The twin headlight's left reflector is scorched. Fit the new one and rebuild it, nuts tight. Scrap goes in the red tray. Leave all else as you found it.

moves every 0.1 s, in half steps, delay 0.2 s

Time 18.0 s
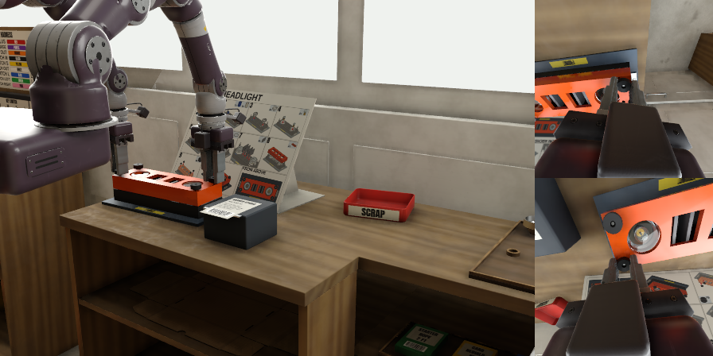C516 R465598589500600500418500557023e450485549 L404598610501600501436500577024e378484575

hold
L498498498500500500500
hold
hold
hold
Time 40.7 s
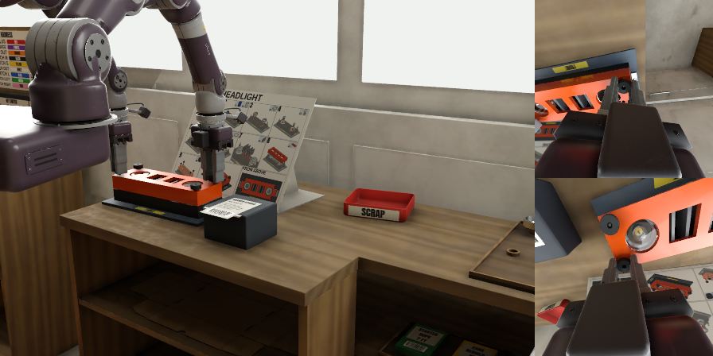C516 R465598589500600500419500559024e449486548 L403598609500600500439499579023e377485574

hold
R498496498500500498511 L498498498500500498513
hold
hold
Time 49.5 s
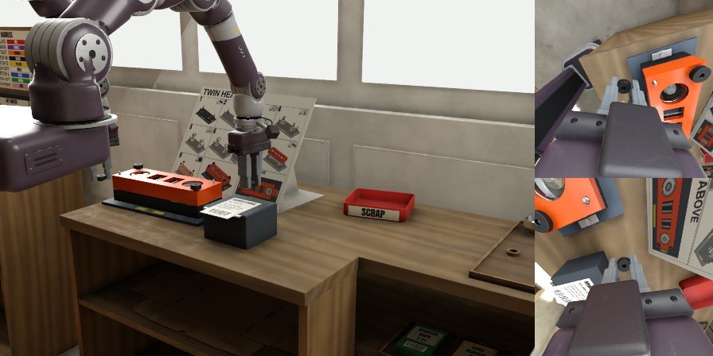C516 R490600577499600500579501561023e464489540 L393602599500600500595500532024e374482572

R539528479500596498500 L490538490502596500500
R534532480500598500500 L491536492500590502500
R532534483502596500500 L494532497500574500500
R523534488502584498500 L496530497500544500500
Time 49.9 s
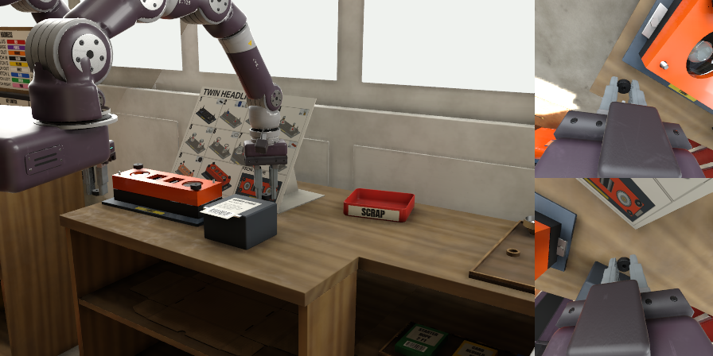C516 R499606573499600500600501493023e470495538 L391610597500600500593500463024e375488574

R512532492500568498500 L498528500502516500500
R505530495500540498500 L498522500
R500528498 L498514498
R498522500 L498506498
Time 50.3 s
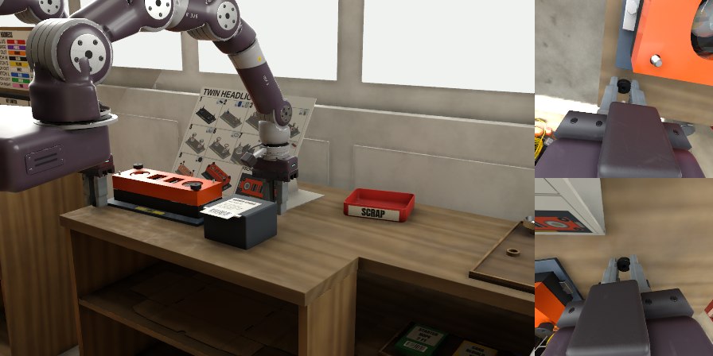C516 R502614571500600500584500446023e473502538 L391617597499600501583501445024e376494576

R496514497500500500500
hold
hold
hold
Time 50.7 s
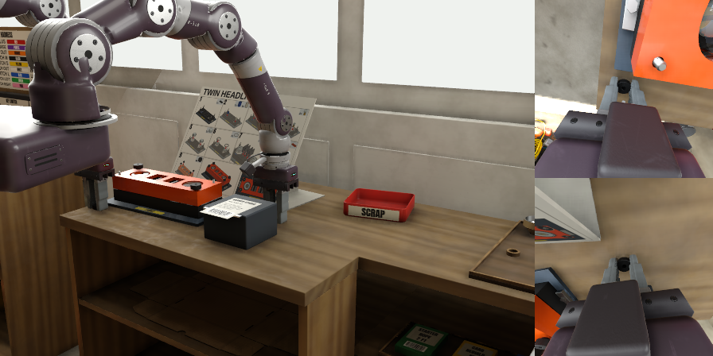C516 R502618571500600500584500445023e474506538 L391618597500600501583501445024e377495576

L498502500
L498506500
R498498500 L498498500
hold
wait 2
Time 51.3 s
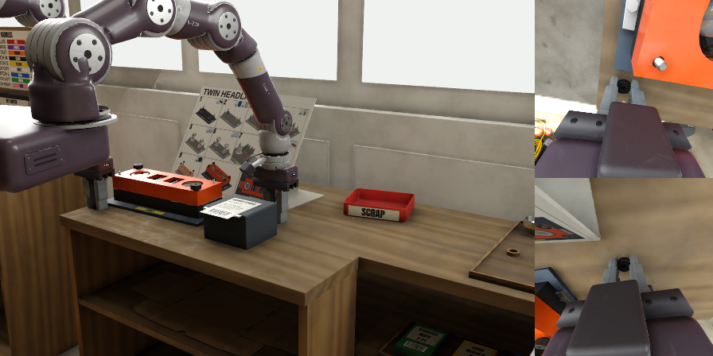C516 R502618571500600500584500445023e474506538 L391617597500600501583501445024e376495576

hold
hold
R498498498500500500515 L498498498500500500515
hold
hold
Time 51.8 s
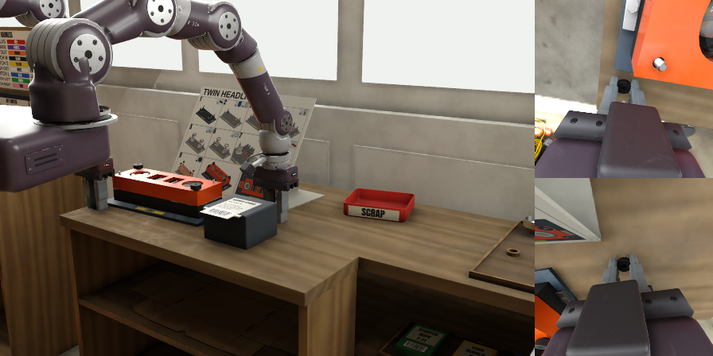C516 R502618571500600500584500445025e474506538 L391618597500600501583501445038e377495576

hold
R498492500 L498494500
R496474499 L498478500
R490452500500498500500 L500458502
R467432500500494500500 L508432512500502498500
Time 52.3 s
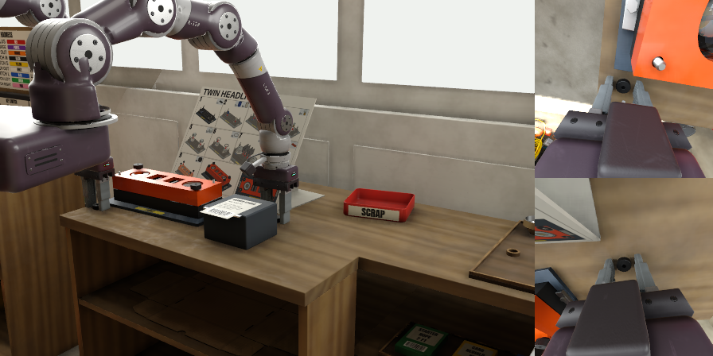C516 R502617571500600500584500445038e473504538 L391617597499600501583501445039e376493575

R445422502500490500500 L516418523
R426426505500486500500 L526416535500502500500
R413438508500486500500 L534424545
R409448508498488502500 L541432552498502502500
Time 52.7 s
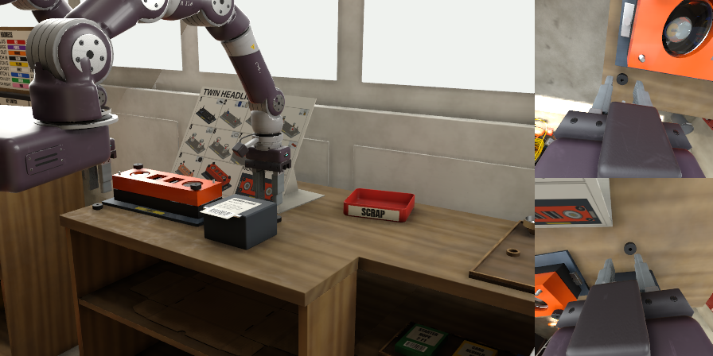C516 R494602572501600501586500450038e466488538 L394602601500600501583500444039e374482573

R405454509498488502500 L546438559498504500500
R401460508500488502500 L551448564
R401468506500488502500 L548468562500502500500
R407480507500488502500 L541498552
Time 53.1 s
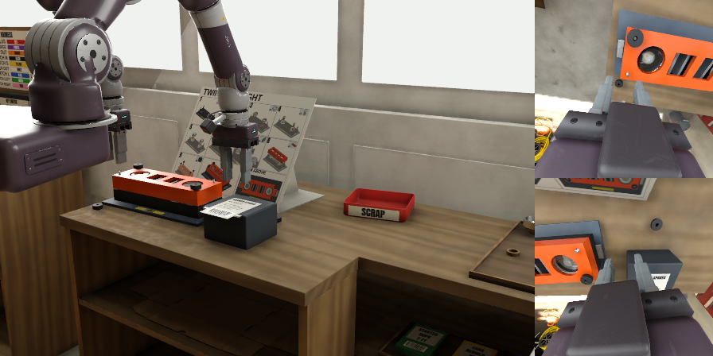C516 R475592574501600500591499458038e453476538 L404588613500600500582500442039e376480574

R424494506500490502500 L528522538
R453508502500494502500 L515528519502502498500
R480514500 L505524505
R492510499 L500512498
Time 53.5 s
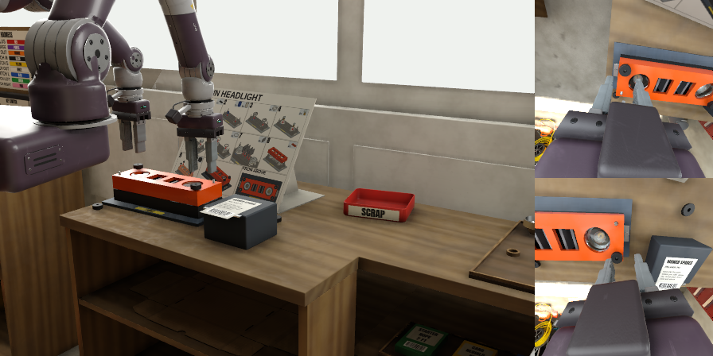C516 R459588575501600500594499465038e445472539 L412588623500600500581500442039e379488578

hold
hold
hold
R498512498500498500500 L498512498
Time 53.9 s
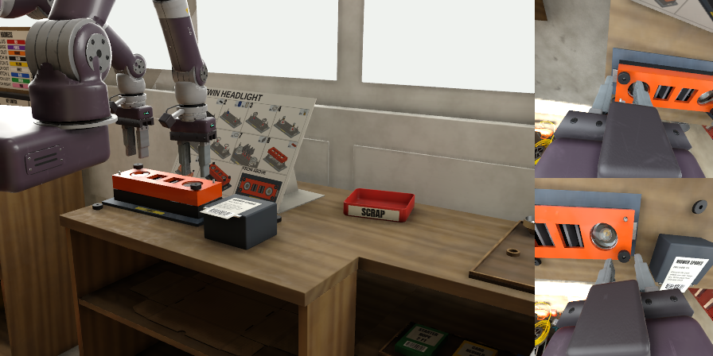C516 R456591575500600500594500466038e444474540 L412591623500600501581500441039e379491578

R498526498 L498526498498500500500
R500528498 L498528498
R498524498 L498524498
R498518498 L498518498
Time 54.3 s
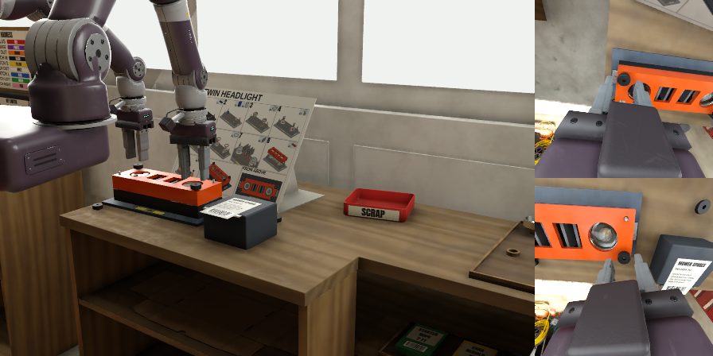C516 R456594575500600500594500467038e445477542 L412595623500600500581500441039e380494580

R498514498 L498512498
R498506498 L498504498
hold
hold
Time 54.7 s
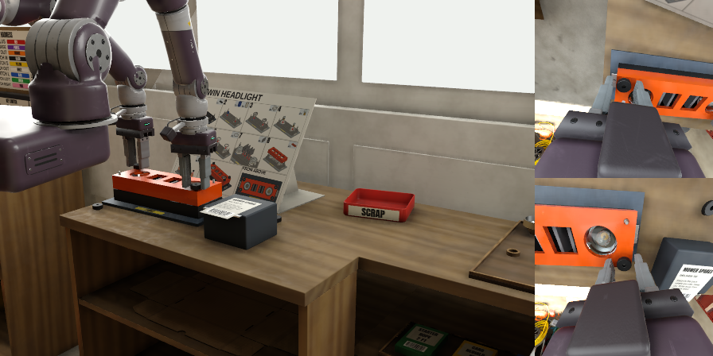C516 R456598575500600500594500466038e445479543 L412598623500600500581500441039e380496580

hold
R498498498500500500462 L498498498500500500462
hold
hold
hold
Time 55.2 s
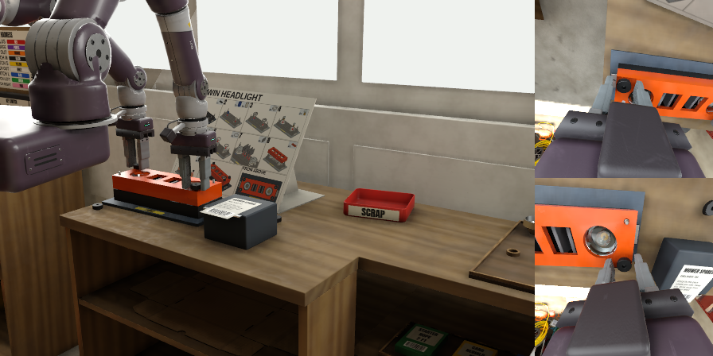C516 R456598575500600500594500466025e445480543 L412599623500600500581500441039e380496580

hold
hold
L498498500
hold
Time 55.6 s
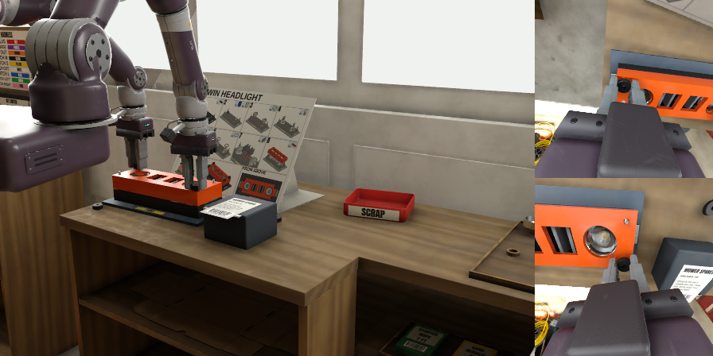C516 R456598575500600500594500467023e445480543 L412599623500600500581500441024e380496580

R498498500500476500500 L498498500500474500500
R498498500498432500500 L498498500500430500500
R500498500498400500500 L498498500500400500500
R500498500500392498500 L498498500500392500500
R500498500500390498500 L498498500500390500500
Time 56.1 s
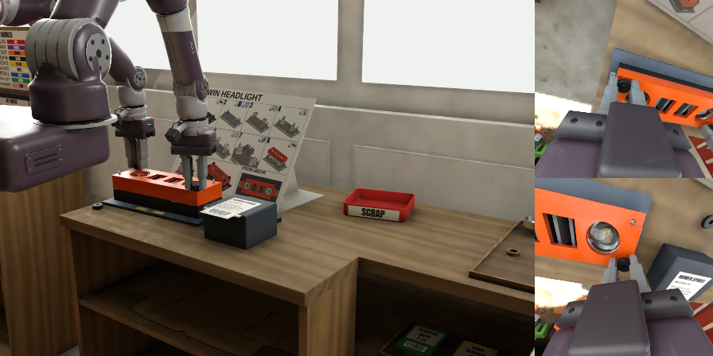C516 R456598575500600500599500490023e445480543 L412599623500600500593500462024e380496580

R500498500500388498500 L498498500500390500500
R500498500500388498500 L496498499498390498500
R500498500500390498500 L496498499498390498500
R500498500500390498500 L496498499500390500500
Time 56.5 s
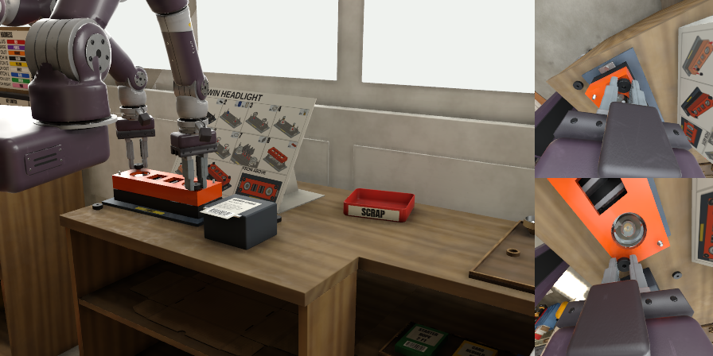C516 R456598575500600500567500574022e445480543 L412599623500600500586500551024e380497580

R500498500500390498500 L496498499500390500500
R500498500500390498500 L496498497500388500500
R500498500500392498500 L494498497500390500500
R500498500500390498500 L494498497498390500500
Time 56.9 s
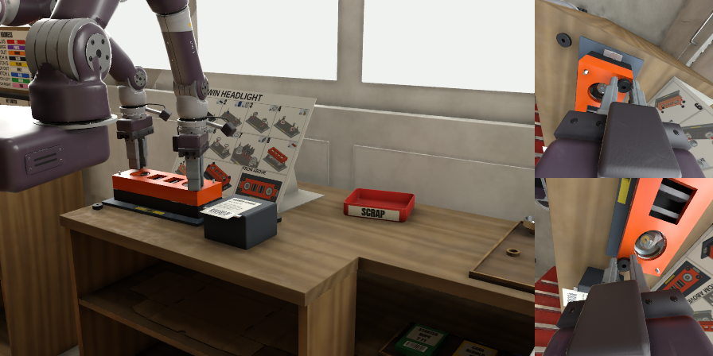C516 R456598575500600499491500600022e445480543 L413598623500600500520500598024e380496580

R500498500500390498500 L494498497498390500500
R500498500500414498500 L495498495498414500500
R500498500500458498500 L495498495498460500500
hold
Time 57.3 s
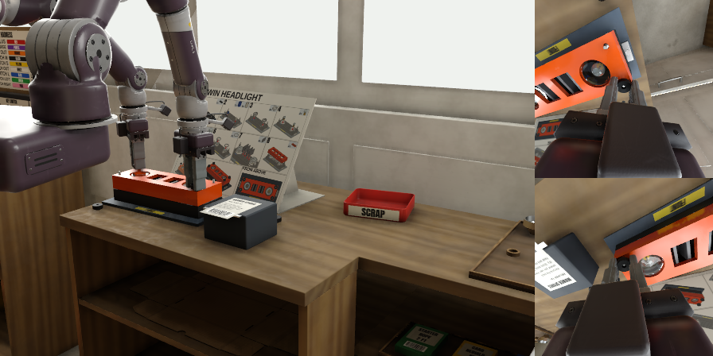C516 R456598575500600500422500563022e445479543 L413598623500600501442500582024e380496580

hold
R498498498500500500500 L498498498500500500500
hold
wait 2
R498498498500500500513 L498498498500500500511
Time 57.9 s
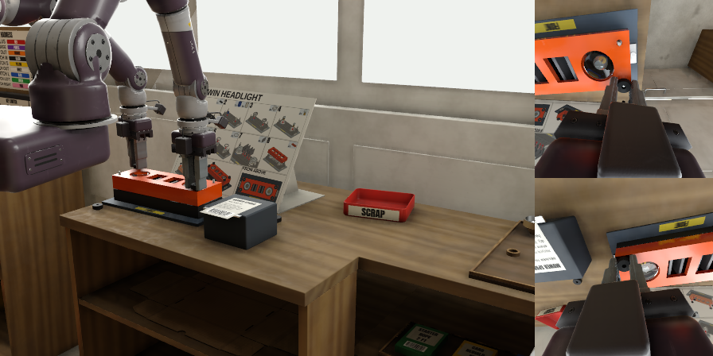C516 R456598575500600500416500554022e445479543 L413598623500600501434500575024e380496580

hold
hold
R498498500
R498498500500504500500 L498498498500504500500
R500498500500542498500 L496498497500542500500
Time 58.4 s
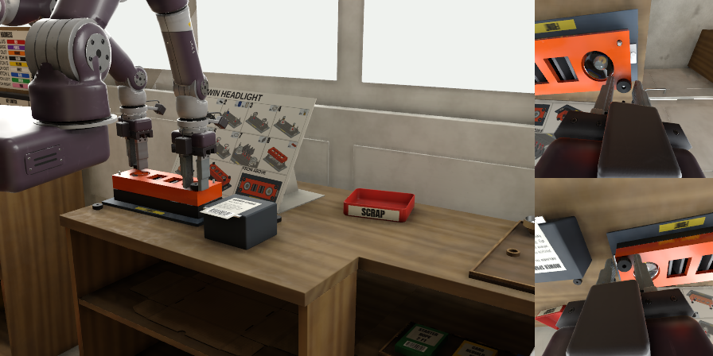C516 R456598575500600499416500554035e445479543 L413598623500600501434500575035e380496580

R500498500502588498500 L496498497500588500500
R498498498502614500500 L496498497500612500500
R498498498500618500500 L496498497500618502500
R500498498500618500500 L498498498500620502500
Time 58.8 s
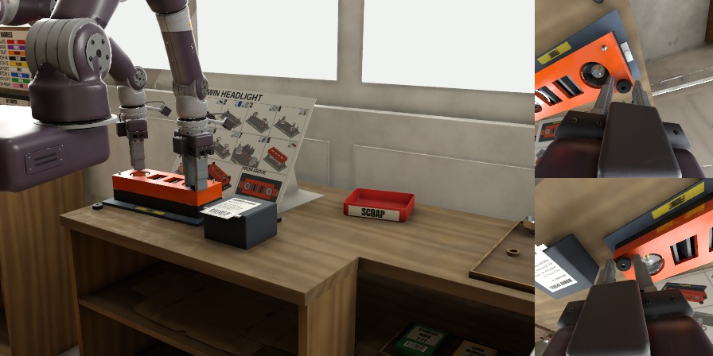C516 R456598575500600500456500590035e445479543 L412598623500600500483500598035e380496580

R500498498502618500500 L500498498500618500500
R498498498502618500500 L498498498502616500500
R498498498500618500500 L498498498502618500500
R498498498500618500500 L498498498500620500500
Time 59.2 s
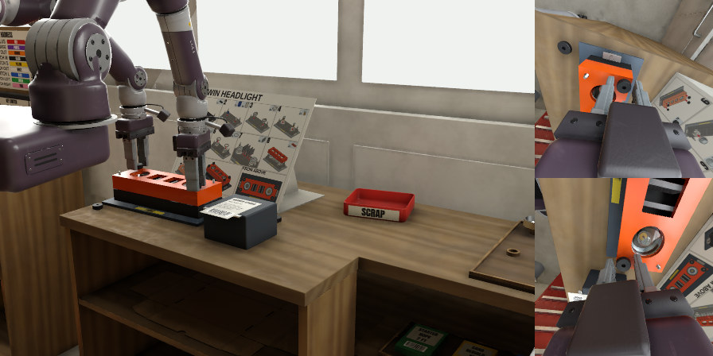C516 R456598575500600500543500590035e445479543 L412598623500600500566500575035e380496580

R498498500500618500500 L498498498500618500500
R498498500502618500500 L498498500500618500500
R498498498502620500500 L498498498500620500500
R498498498502620502500 L498498498502618500500
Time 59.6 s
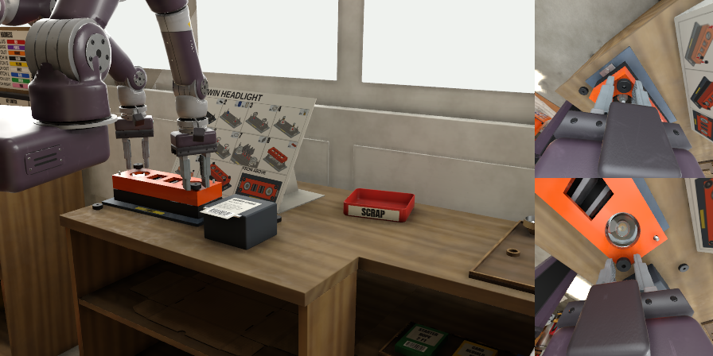C516 R456598575501600500597499523035e445479543 L412598623500600500600500495035e380496580

R498498498500618502500 L498498498502616500500
R498498498500616500500 L498498498502618502500
R498498500502618500500 L498498498502620502500
R498498500502618500500 L498498498500618500500
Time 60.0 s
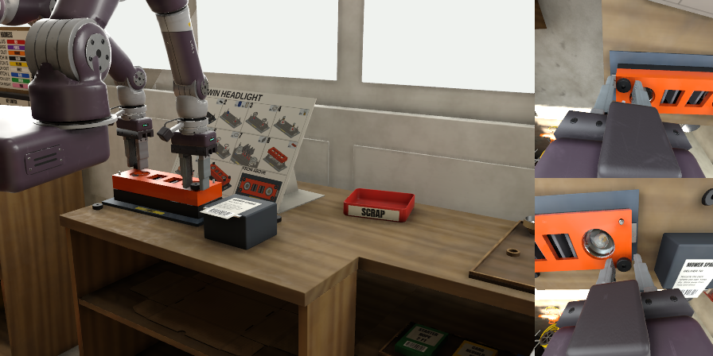C516 R456598575500600500579499438035e445480543 L412598623500600500558500419035e380496580

R500498498500618500500 L498498498500616500500
R498498498500618500500 L498498500502618500500
R498498498502618500500 L498498500502618500500
R498498500502620500500 L498498498502620500500
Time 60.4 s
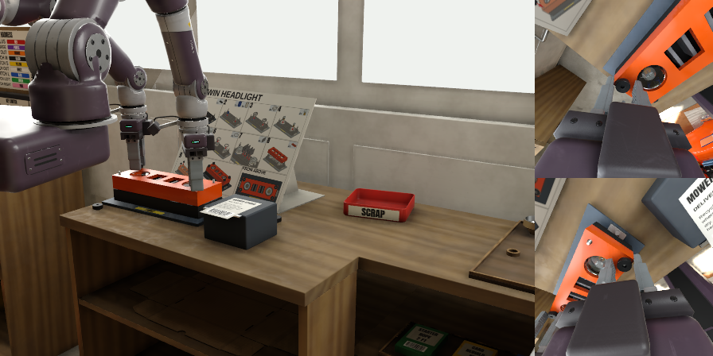C516 R456598575500600499501499400035e445480543 L412598623500600500473500404035e380496580

R500498500502618500500 L498498498502618500500
R498498498500618500500 L498498498502618500500
R498498498500618500500 L498498498500618500500
R498498500502618500500 L498498498500618500500
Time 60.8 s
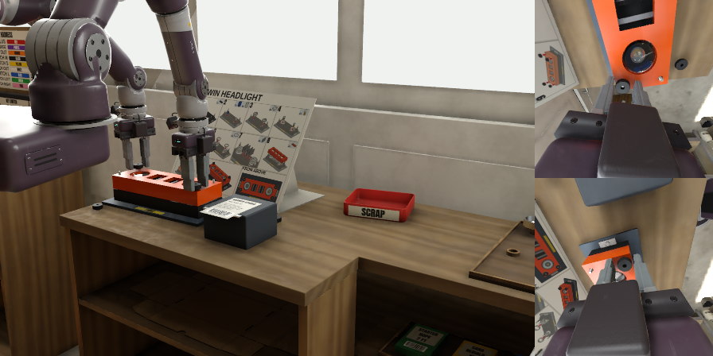C516 R456598575500600500422500438035e445480543 L412598623500600500408500462035e380496580

R498498500502616500500 L498498500502616500500
R498498498500576500500 L498498500502576500500
R500498498500530498500 L500498498500530500500
hold
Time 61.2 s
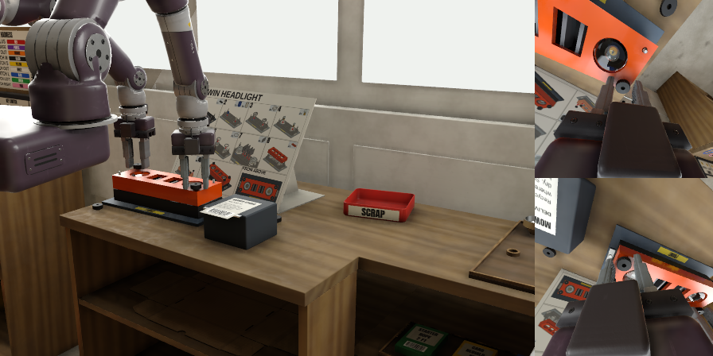C516 R456598575500600500400500509035e445480543 L412598623500600500407500536035e380496580

R498498498500500500500 L498498498
hold
hold
R498498500500500500465 L498498498500500500465
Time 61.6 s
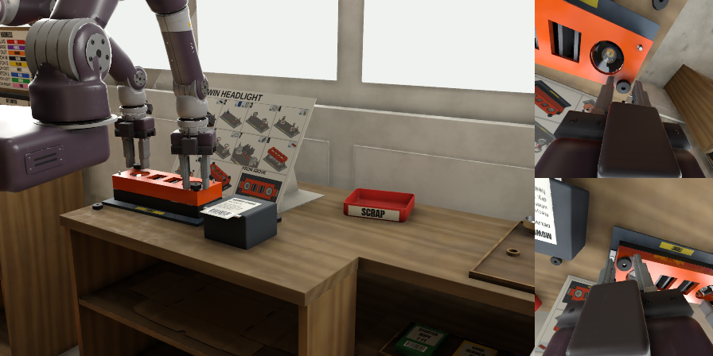C516 R456598575500600500401500512035e445480543 L412598623500600500408500539035e380496580

hold
hold
L498498500
R500498498500496500500 L498498500500496500500
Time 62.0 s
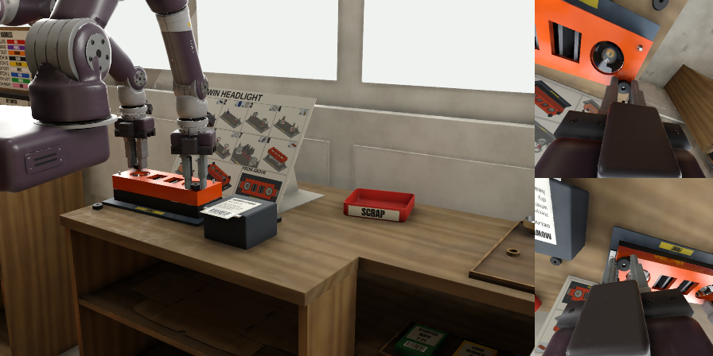C516 R456598575500600500401500512024e445480543 L412598623500600500408500539022e380496580

R500498498500460500500 L498498500500460500500
R500498498500412500500 L498498500500414500500
R500498498500388500500 L498498500500388500500
R500498498500382498500 L498498500500382500500
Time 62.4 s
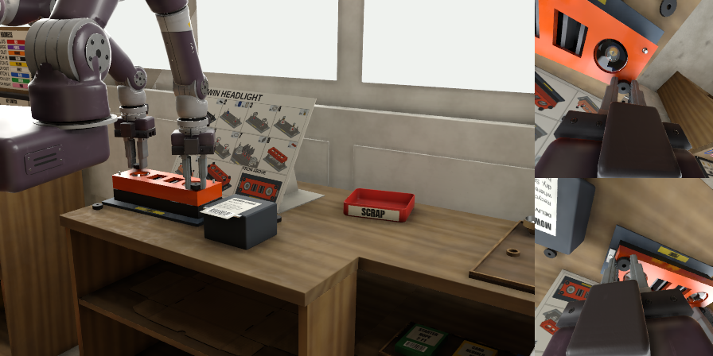C516 R456598575500600500402500480024e445480543 L412598623500600500400500508022e380496580

R500498498500380498500 L496498499500380500500
R500498498500380498500 L496498499500378500500
R500498498498382498500 L496498499500380500500
R500500498498380498500 L494498499500382498500
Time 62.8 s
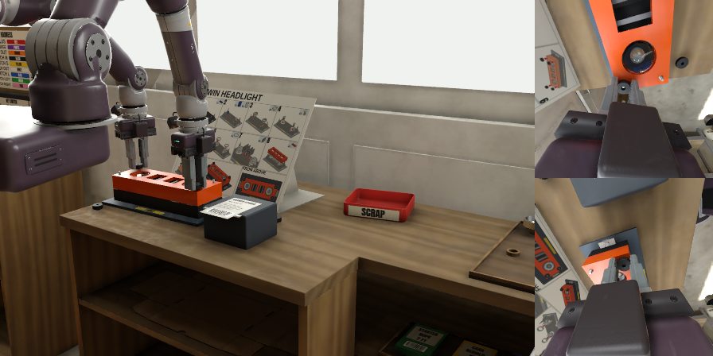C516 R456598575500600500454500411024e445479543 L413598623500600500431500427022e380496580

R502500498500378498500 L494498499498380498500
R502500500500380498500 L494498497498380500500
R502500500500380498500 L494498497498380500500
R502500500500382498500 L494498497498380500500
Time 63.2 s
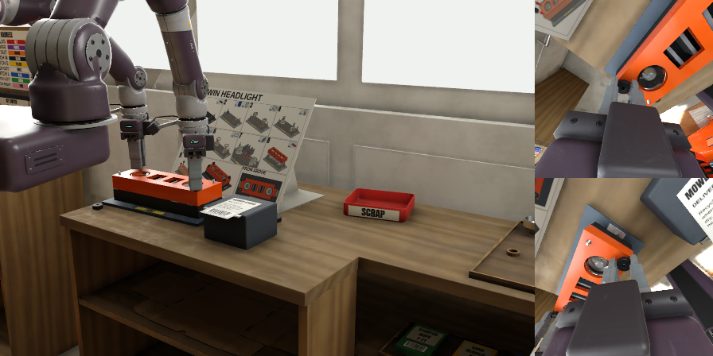C516 R456598575500600500541500409024e445479543 L413598623501600500513500401022e380496580

R502500500500382498500 L495498495498382500500
R500500500500380498500 L495498495496380499500
R500500500500380498500 L495498495496378499500
R500500500500380498500 L495498493496380499500
